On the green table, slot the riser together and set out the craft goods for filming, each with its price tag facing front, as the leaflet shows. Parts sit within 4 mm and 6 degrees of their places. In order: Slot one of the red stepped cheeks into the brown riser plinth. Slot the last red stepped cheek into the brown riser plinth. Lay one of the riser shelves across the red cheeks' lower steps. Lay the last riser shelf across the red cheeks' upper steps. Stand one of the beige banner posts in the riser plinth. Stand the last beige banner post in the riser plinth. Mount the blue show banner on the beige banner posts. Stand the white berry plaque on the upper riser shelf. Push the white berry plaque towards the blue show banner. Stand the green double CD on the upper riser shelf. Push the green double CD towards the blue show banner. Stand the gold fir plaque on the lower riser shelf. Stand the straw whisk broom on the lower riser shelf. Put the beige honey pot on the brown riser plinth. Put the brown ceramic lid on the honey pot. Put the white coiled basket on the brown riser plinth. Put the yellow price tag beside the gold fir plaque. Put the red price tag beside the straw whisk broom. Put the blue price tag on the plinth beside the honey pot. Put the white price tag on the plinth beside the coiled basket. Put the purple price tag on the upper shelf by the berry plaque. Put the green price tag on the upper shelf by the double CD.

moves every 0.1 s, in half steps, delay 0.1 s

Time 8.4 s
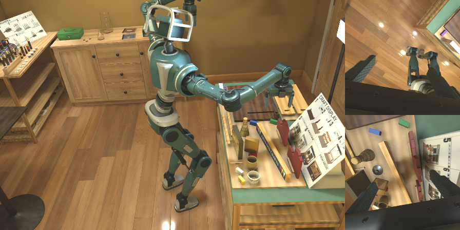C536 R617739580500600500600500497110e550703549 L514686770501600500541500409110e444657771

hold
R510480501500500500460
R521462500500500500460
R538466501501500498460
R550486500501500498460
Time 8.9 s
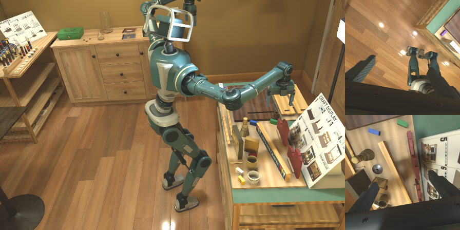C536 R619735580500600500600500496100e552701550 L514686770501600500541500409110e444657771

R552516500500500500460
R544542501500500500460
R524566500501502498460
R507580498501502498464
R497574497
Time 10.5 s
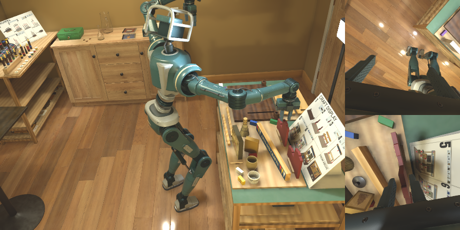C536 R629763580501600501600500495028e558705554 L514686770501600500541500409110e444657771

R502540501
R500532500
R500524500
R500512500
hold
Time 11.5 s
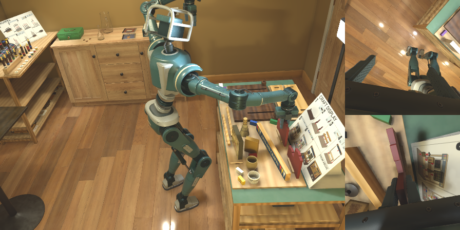C536 R630775580501600501600499495013e559706555 L514686770501600500541500409110e444657771

hold
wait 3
R500478500498498499500
R500456500498494499500
R497440503500478500500
R494434510501460498500
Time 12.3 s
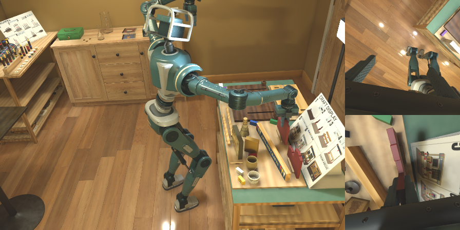C536 R630770580501600500600499497012e558706554 L514686770501600500541500409110e444657771

R490432533500446497500
R482438558498438499500
R478448578498434499500
R476458590498434499500e513476516
R475470594498436499500
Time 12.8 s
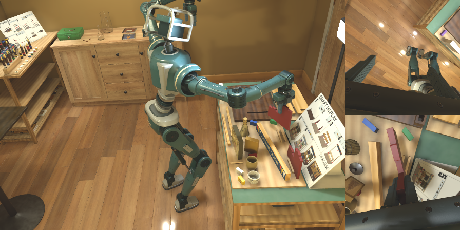C536 R626754592503600500589497546012e558703555 L514686770501600500541500409110e444657771

R475478600498436496500
R476494605498436499500
R478506605498438499500
R483524603497438497500
R485540598497442497500
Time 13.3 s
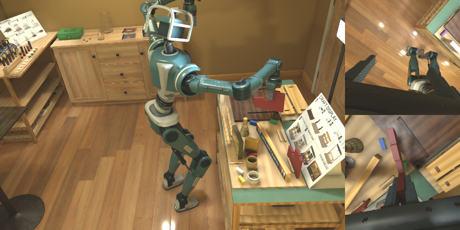C536 R619750619505600500547498588012e565698563 L514686770501600500541500409110e444657771

R491556579498450499500
R497562556498460499500e525508535
R501556527500474500500e516508521
R502542510500488500500
R502524501501496498500
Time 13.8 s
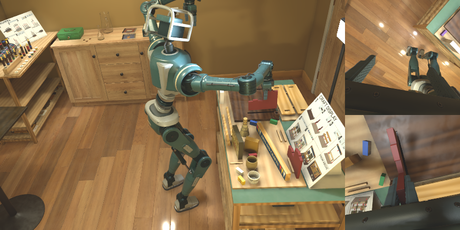C536 R617764637506600500506500600012e573699574 L514686770501600500541500409110e444657771

hold
R500498500500500500500
hold
hold
R499502502
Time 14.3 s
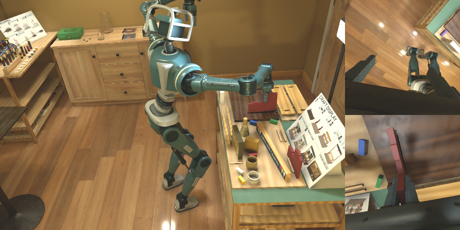C536 R617767638506600500504499600012e573700574 L514686770501600500541500409110e444657771

R500506503499500502500
R500510503
R499512502
R494510500
R492506501
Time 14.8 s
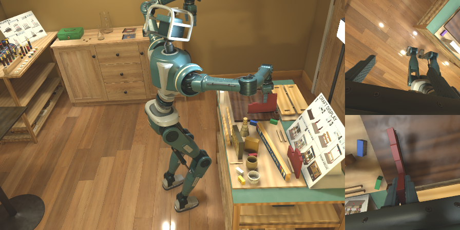C536 R617769638505600500504500600012e574701575 L514686770501600500541500409110e444657771

R496506499500500503500
R500506500500500506500
R503508500500500506500
R503508500500500506500
R503508500500500506500
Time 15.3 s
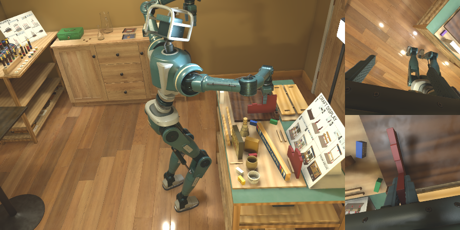C536 R616771638503600500504500600012e574701575 L514686770501600500541500409110e444657771

R504508501499500504500
R503506500
hold
hold
hold
R500500500500500500510
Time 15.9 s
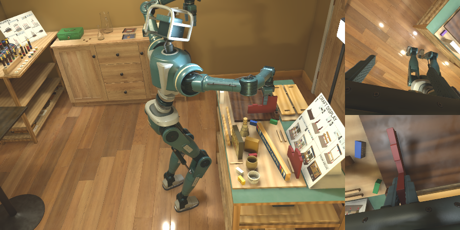C536 R617773638500600500504500600012e575702577 L514686770501600500541500409110e444657771

hold
hold
hold
hold
hold
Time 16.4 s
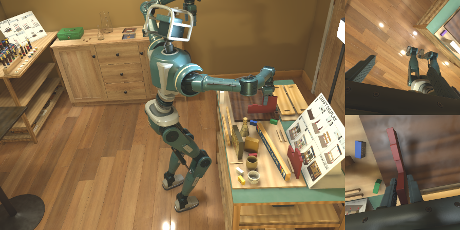C536 R617773638500600500504500600022e575702577 L514686770501600500541500409110e444657771

hold
R500472500
R500446500
R502432501
R501432498500502500500
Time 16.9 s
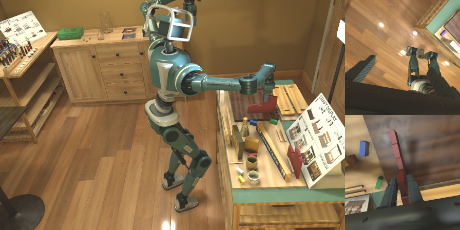C536 R617766638500600500504500600022e575701576 L514686770501600500541500409110e444657771

R502436486499510502500
R503440469496520502500
R505436439494534500500e478474473
R507434411493544499506
R509440392491548498500
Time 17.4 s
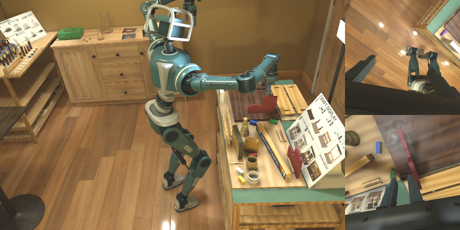C536 R618748628500600497523503597022e571695572 L514686770501600500541500409110e444657771

R511454383491548498500
R512466379491550498500
R510476377490550497500
R509484376491550495500
R511490373491550495500
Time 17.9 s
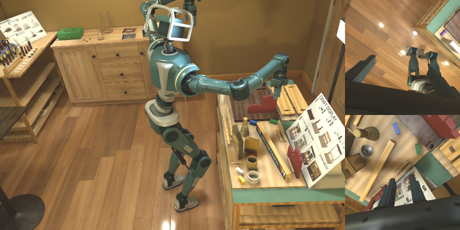C536 R621737596499599490564508576028e562696560 L514686770501600500541500409110e444657771

R511498370490550494500
R511506373490548494500e475512476
R511512373491546492500e476510479
R510520374489546491500
R509530376489546491500
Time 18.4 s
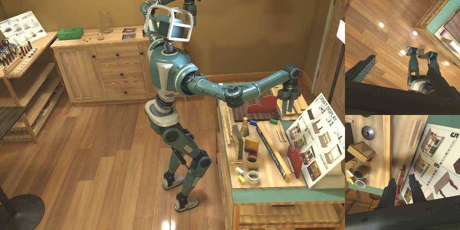C536 R624738561499599483592507539028e554700552 L514686770501600500541500409110e444657771

R510536377491544492500
R509546384492542491500
R508552399491536489500
R504552427494526492500
R502544457494518495500
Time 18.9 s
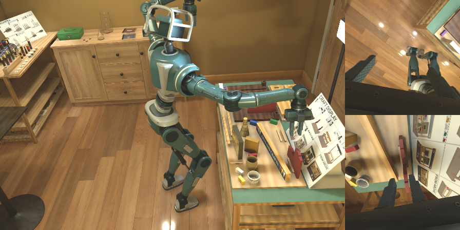C536 R626749531499597476600501501028e552704550 L514686770501600500541500409110e444657771

R503526481
R502508494498502499500
hold
hold
R504528495
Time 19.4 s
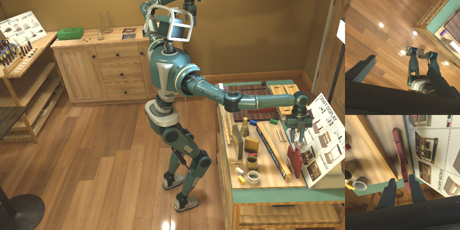C536 R626754527499597475600500495028e552705550 L514686770501600500541500409110e444657771

R506554487500498497500
R503566481
R500564482500500500500
R500554484
R499542489
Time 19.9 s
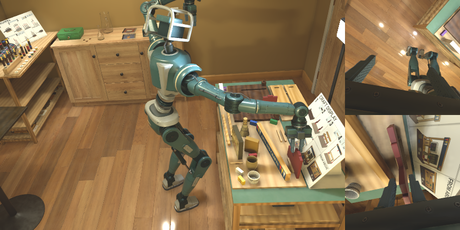C536 R627768524500597474600499496028e553707550 L514686770501600500541500409110e444657771

R499530492
R500522494
R500512497
hold
hold
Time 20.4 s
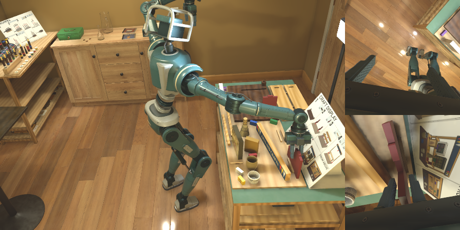C536 R627775522500597474600499496028e554709551 L514686770501600500541500409110e444657771

R502498501500500500479
hold
hold
hold
hold
hold
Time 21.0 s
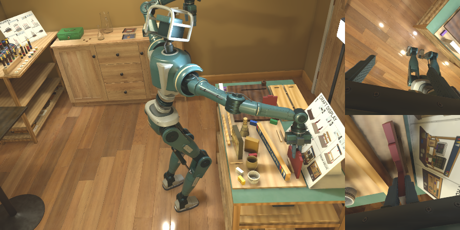C536 R627775522500597475600499496012e555709551 L514686770501600500541500409110e444657771

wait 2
R500480500
R499456504500496500500
R493432523498488499500
R485420548498478499500
R478416576498468499500
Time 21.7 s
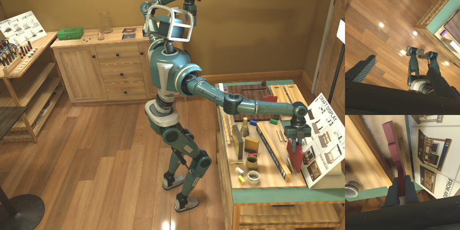C536 R626764525502597474600498502012e551708549 L514686770501600500541500409110e444657771

R472420594497460500500
R466432608497458500500
R464444616497456500500
R461452622497456500500
R460456624497460500500
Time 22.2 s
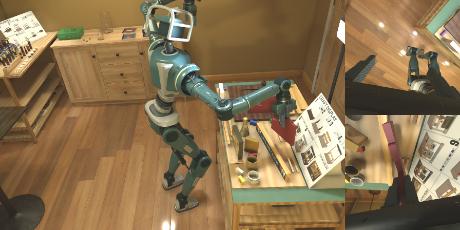C536 R618745552513595473592498539012e541710543 L514686770501600500541500409110e444657771

R457456624497464500500
R460456621499468502500
R468458599499476502500
R476466574499484502500e524474515
R486480541e512480510
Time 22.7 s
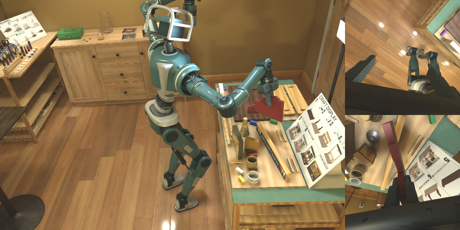C536 R608733581521595476578499563012e544708544 L514686770501600500541500409110e444657771

R495494515502498501500e505492504
hold
hold
hold
B500500505
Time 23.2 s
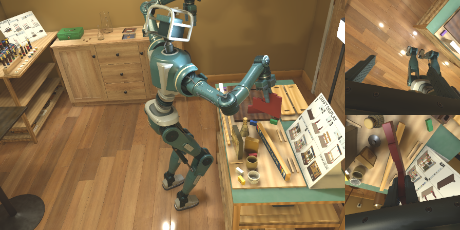C536 R606732585521595476577499564012e546705546 L514686770501600500541500409110e444657771

B500500515
B500500527
B500499538
B500499547
B500500556
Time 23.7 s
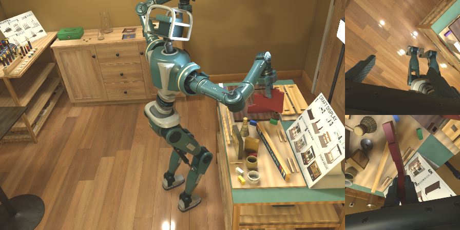C536 R613732597523595478570499571012e554705551 L504686773501600500549500413110e436657768

B500500564
B500499570
B500499575
B501499578
B501499579
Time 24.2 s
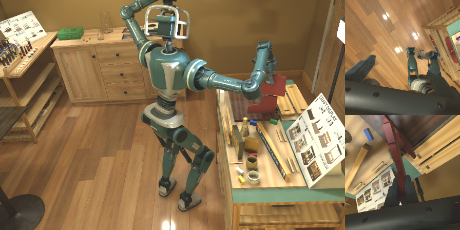C536 R624732635528595485550499586012e578705574 L475686777501600500569500428110e411657756

B500500579
B500500578
R498498499 B500499575
B501499570
B501500563
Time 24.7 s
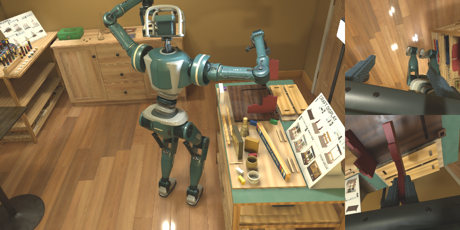C536 R625732679531595493523499597012e599705608 L441686773501600500587500451110e386657734

B500500556
B500500547
B500499537
B500499527
B500500516
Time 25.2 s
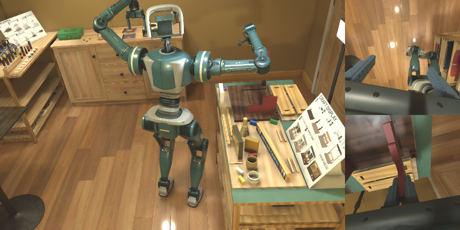C536 R619732706532595499505499600012e607705634 L421686765501600501595500468110e373657715

hold
hold
hold
hold
hold
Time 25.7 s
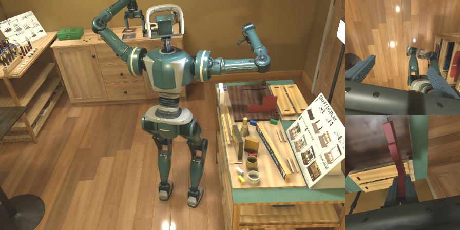C536 R619732709531595500503499600012e607705638 L420686764500600500595500469110e372657713

R500520497
R501544496
R502568491
R503582490
R502590489
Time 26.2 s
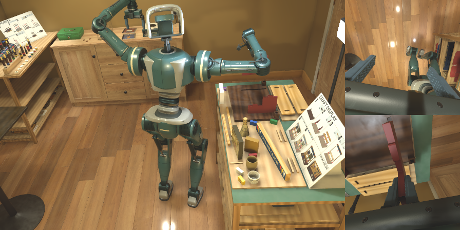C536 R619743708532595500503499600012e607708635 L420686764500600500595500469110e372657713

R502588489500502500500
R501576493
R501562496
R500546497
R498534499
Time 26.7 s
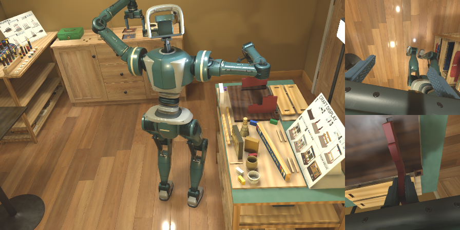C536 R620764706532595499504499600012e606712631 L420686764500600500595500469110e372657713

R500518500
hold
hold
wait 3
R498502499
R498506499501500498500
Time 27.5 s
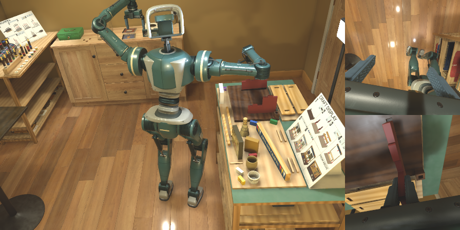C536 R620767706532595499504499600012e606712630 L420686764500600500595500469110e372657713

R498510499
R498510499
R496510499
R492508501499500502500
R494506500500500503500
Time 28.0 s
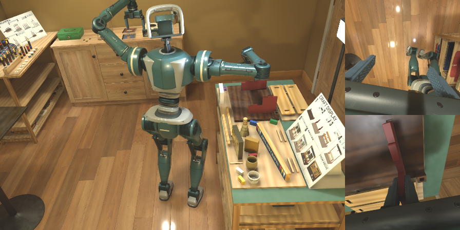C536 R619770705532595500504499600012e605712630 L420686764500600500595500469110e372657713

R499504502500500506500
R500506500
R502508501500500506500
R503510500499500507500
R503510500499500507500
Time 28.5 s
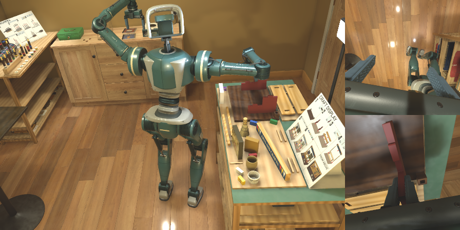C536 R619772706529596500504499600012e606712630 L420686764500600500595500469110e372657713

R503506500
R500504500502500501500
hold
hold
R500500500500500500500
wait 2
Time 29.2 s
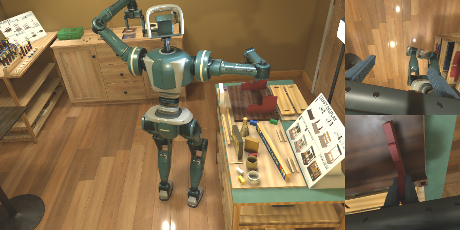C536 R620773706526597500504499600012e606712630 L420686764500600500595500469110e372657713

hold
hold
R500500500500500500510
hold
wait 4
R493476499
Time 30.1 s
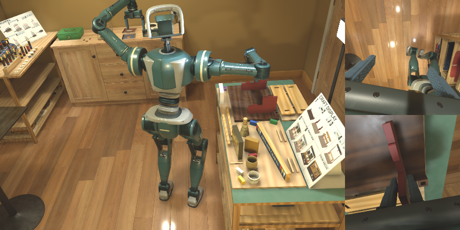C536 R620773706526597500504499600022e606712630 L420686764500600500595500469110e372657713

R486452501
R483436501
R482432500501502498500
R487436497503512500500
R497440492505524504500
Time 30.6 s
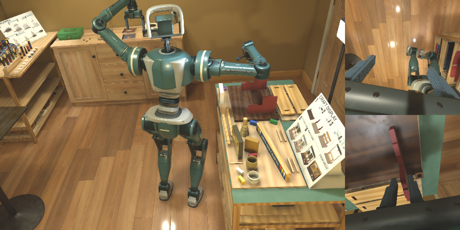C536 R616758705526596500506498600022e605712630 L420686764500600500595500469110e372657713

R515444476508538506500
R534446460512552508540
R547456451513560509540
R554470446512562510540
R559484443512564510540e487522473
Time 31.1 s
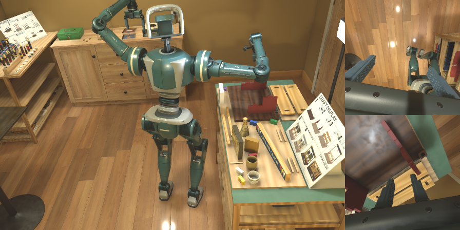C536 R624745696519598500548491587039e604713626 L420686764500600500595500469110e372657713

R565494442511564509540e488522477
R566506441508562509536e492516485
R565516442507562511500
R564524444505562510500
R564534447503560508500
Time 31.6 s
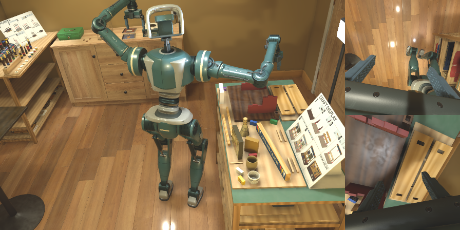C536 R641745681508600501589492545084e601718620 L420686764500600500595500469110e372657713

R560550451503558508500
R549560458503556508500
R531558473500542506500
R516548487500526503500e497508497
R505528497500512500500
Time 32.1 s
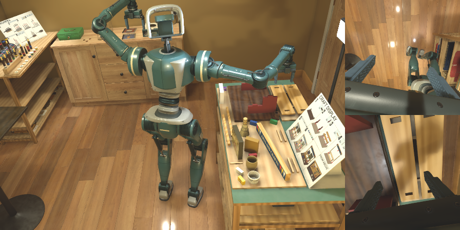C536 R654759670501600500600499499088e600718618 L420686764500600501595500469110e372657713

R500510500500504500500
hold
hold
hold
hold
R494520500
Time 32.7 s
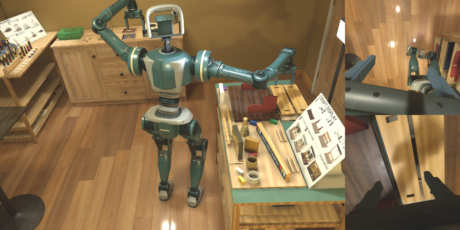C536 R654761670501600501600499495088e600719618 L420686764500600500595500469110e372657713

R489546501
R487570500
R489584501e495512493
R494578500
R499564502
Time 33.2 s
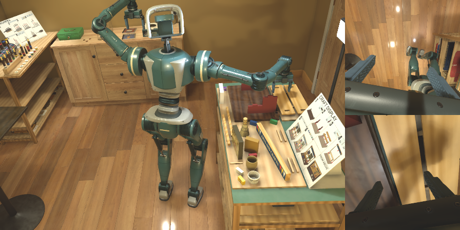C536 R652777670501600500600499495088e599720616 L420686764500600500595500469110e372657713

R500550500
R500538500
R500524500
R498516499
R497508500
